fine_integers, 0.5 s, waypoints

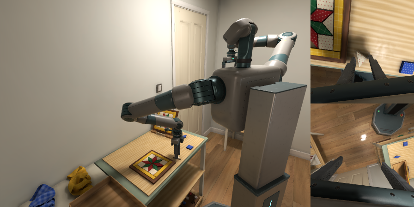R 489 -410 531, 0 0 -100, 0 100 0, 128. L 341 209 34, 0 0 -100, 67 -75 0, 42. Base. Camera -470 687 763, 88 -36 -32, -39 -92 -6
48905,-41007,53136,-14,-31401,-6,12800,34066,20912,3402,-29312,-11176,19,4214,0,0,0

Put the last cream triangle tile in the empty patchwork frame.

48894,-41000,53144,-9,-31409,-1,12800,34036,20892,2936,-29316,-11169,12,214,14,9,0
